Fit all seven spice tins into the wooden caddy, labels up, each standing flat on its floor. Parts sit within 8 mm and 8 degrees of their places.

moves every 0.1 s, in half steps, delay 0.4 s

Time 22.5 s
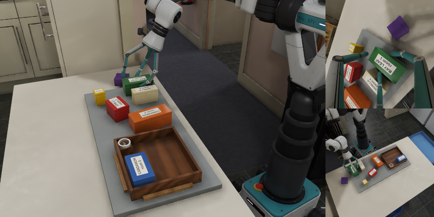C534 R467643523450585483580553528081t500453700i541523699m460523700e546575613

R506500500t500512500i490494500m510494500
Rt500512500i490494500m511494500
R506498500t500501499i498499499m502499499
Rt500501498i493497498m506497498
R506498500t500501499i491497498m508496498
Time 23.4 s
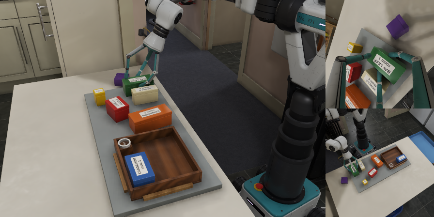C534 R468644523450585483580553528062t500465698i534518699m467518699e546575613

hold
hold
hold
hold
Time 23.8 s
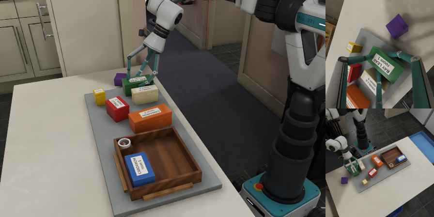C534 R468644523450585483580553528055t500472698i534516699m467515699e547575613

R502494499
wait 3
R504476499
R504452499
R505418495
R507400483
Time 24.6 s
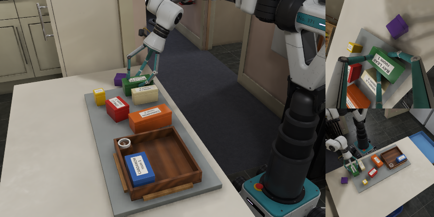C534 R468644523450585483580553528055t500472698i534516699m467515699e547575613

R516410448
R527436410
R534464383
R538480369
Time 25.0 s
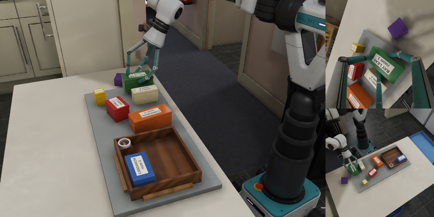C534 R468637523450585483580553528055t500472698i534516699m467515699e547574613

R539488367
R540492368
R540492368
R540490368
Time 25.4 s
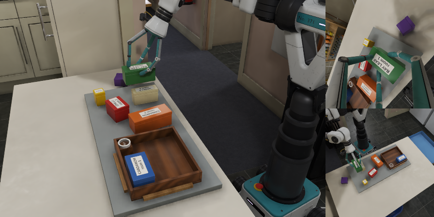C534 R471625510450585482580553528055t500472698i534515699m467515699e536571606

R541490366
R541490366
R540490368
R539490367
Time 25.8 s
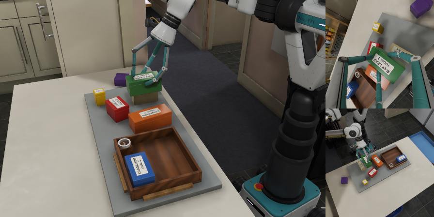C534 R478624487450585483580553528055t500472698i534515699m467515699e519566588

R540490368
R540492368498500499500e488408364
R540492368
R537486371
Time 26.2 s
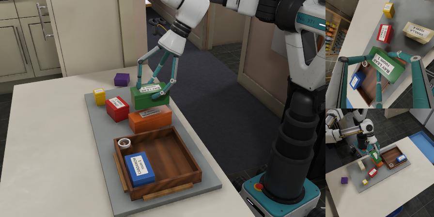C534 R484623464450585483580552528055t500472698i534515699m467515699e506563563

R539492372501500498500
R536496375
R533500387e514500390
R531506403e515504409
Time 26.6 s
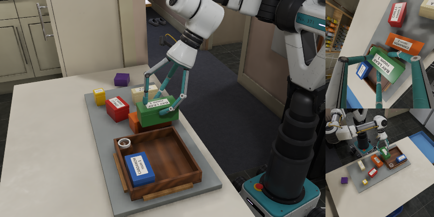C534 R491622440450585483581553528055t500472698i534515699m467515699e502552537

R527514418e514508425
R523522430
R517518447
R514514462
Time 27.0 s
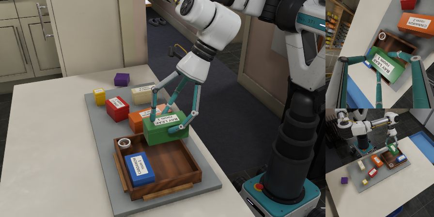C534 R496622421451586484581551528055t500472698i534515699m467515699e504550514

R510506480
hold
hold
hold
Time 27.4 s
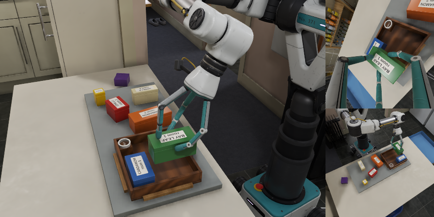C534 R501625405451586484581551528055t500472698i534515699m467515699e507552501

hold
hold
hold
R502504499499500502500
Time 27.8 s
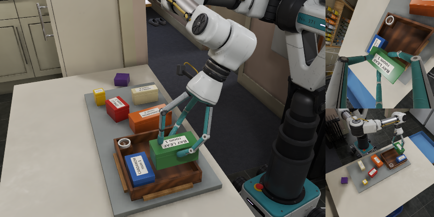C534 R501626403451586483581552528055t500472698i534515699m467515699e507552498

R502510499
R502518499
R502522499499500502500
R501528498
R499530498
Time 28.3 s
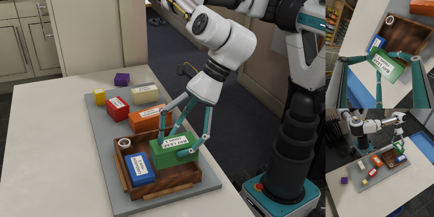C534 R501626403451585483581552528055t500472698i534515699m467515699e507553498

R499530498
R501530498
R505530497
R505530497
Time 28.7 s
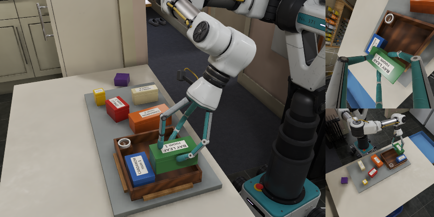C534 R501631403450585483580553527055t500472698i534515699m467515699e507555498

R505530497
R505528497
R505522497
R503514497
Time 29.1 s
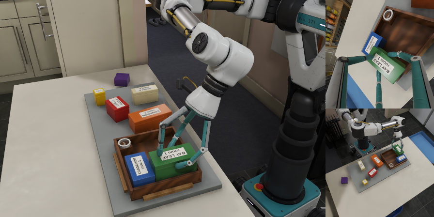C534 R501636402450585483580553527055t500472698i534515699m467515699e506558497

R502506499
hold
hold
hold
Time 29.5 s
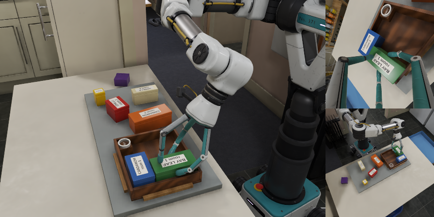C534 R501642402450585483580553527055t500472698i534515699m467515699e506561496

hold
R504498501
R504500501
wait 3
R500498500t500498500i490499499m509499499
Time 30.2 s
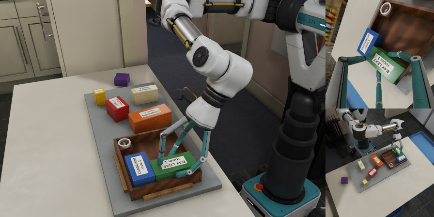C534 R501643402450585482580553527055t500472698i534515699m467515699e506562496

R499496498t500491501i497503500m503503500
Rt500484502i505507501m495508501
R499496498t500484501i507508500m493509500
Ri508507500m492508500
Rt500496500i504503500m492507500
R502498499m493507500
Rm497502500
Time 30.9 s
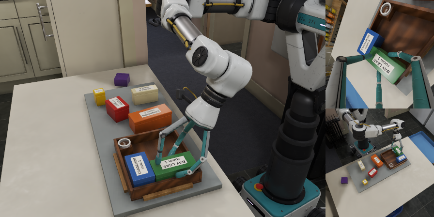C534 R501643402450585483580553527063t500463699i534517699m466517699e506562496

Rm501499500
Rm502498500
Rm502498500
hold
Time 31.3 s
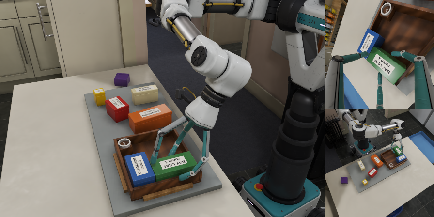C534 R500643402450585482580553527083t500453699i541524699m458525699e506562496

hold
R502476501
R501456504
R497440532498498501500
R493442564498496501500e484462572
R486456602499494502500
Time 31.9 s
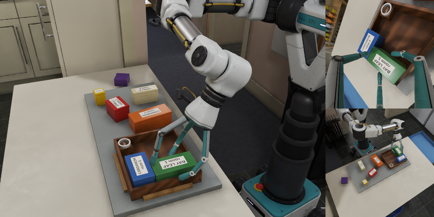C534 R500643402450585482580553527082t500453700i541524699m459524699e506561496

R485470622499492502500
R484482633499492502500
R484486635499492502500
R482488634502492501500e500496651
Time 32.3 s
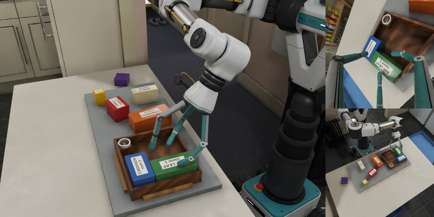C534 R499633409450584481580554528082t500453700i541524699m459524699e505557502

R482490634504492499500
R483490630504492499500
R487492623505492497500
R488492605505494497500
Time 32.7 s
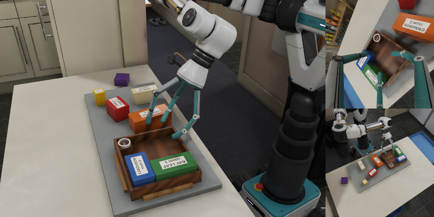C534 R496630429450583478577555531082t500453700i541524699m459524699e501554526

R489492586505494497500
R494494561
R497496541
R500498521
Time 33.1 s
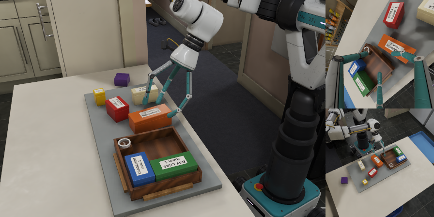C534 R493629452451584476576554536082t500453700i541524699m459524699e504555553

hold
hold
hold
R502496501
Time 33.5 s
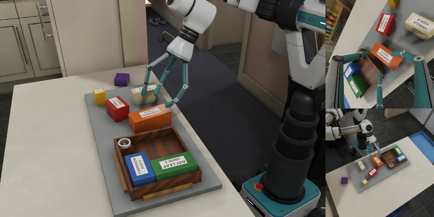C534 R491628465453585476576553539082t500453700i541524699m459524699e508557568

hold
hold
R502498499
hold
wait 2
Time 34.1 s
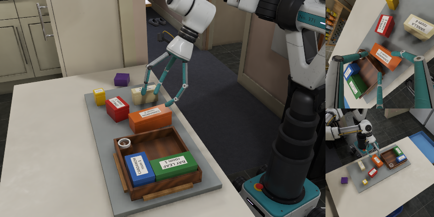C534 R491628466453585477576552539082t500453700i541524699m459524699e509557569

R488510492
R473522486498500499500
R465536484
R469544485
R478548490
R486548490
R491542493
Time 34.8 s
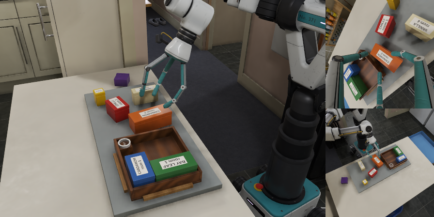C534 R488630465453585477576552539082t500453700i541524699m459524699e508558568

R495532495
R499518498
hold
hold
